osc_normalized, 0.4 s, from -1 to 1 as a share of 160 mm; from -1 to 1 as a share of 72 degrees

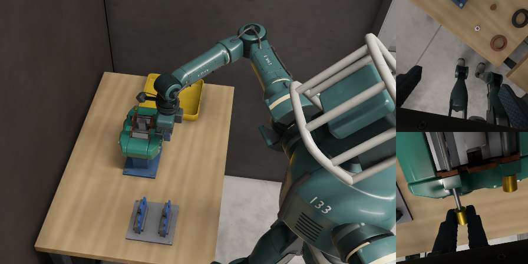R 323 -450 156, 0 -1 -100, -41 -91 1, 14. L 401 196 326, 0 0 -100, 0 -100 0, 110. Base. Camera 531 460 1243, -21 -62 -75, -96 28 4

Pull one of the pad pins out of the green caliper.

[-0.233, 0.100, -0.001, 0.000, 0.000, 0.000, 1.00, 0.000, 0.000, 0.000, 0.000, 0.000, 0.000, -1.00, -0.002, 0.001, -0.001]
